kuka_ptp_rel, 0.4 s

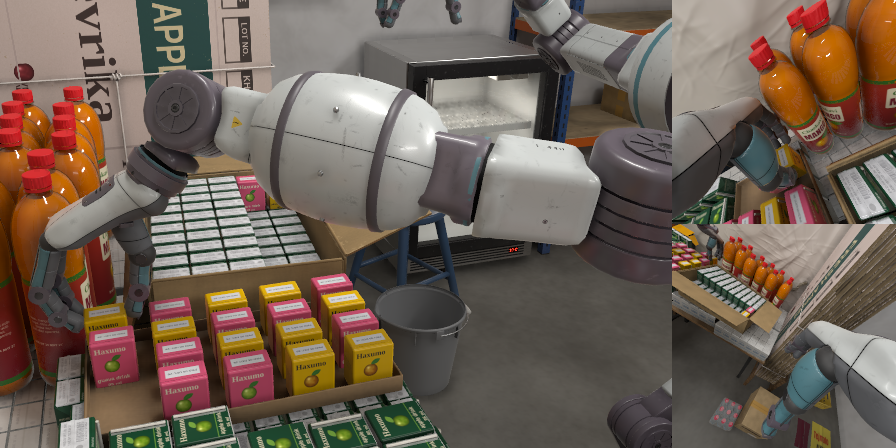R joints -25 79 107 119 96 -98 19, 452 -559 427, 0 0 -100, 100 0 0, 119, tips 21 -14 152, 30 130 154, 6 130 155. L joints 126 13 -83 48 62 -66 42, 1069 41 210, 3 0 -100, -100 -4 -3, 42, tips 21 -23 153, 34 -86 154, 9 -85 155. Torso joints 314. Base. Camera 992 775 622, -24 -88 -41, -96 26 0

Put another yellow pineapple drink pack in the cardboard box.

R: PTP_REL {A1 0.09, A2 0.21, A3 0.17, A4 -0.06, A5 0.04, A6 -0.21, A7 0.14}
L: PTP_REL {A1 4.10, A2 0.83, A3 -0.02, A4 2.06, A5 2.47, A6 -3.69, A7 0.06}
L: GRIP(27.1)
SET_torso({t1 -1.6})
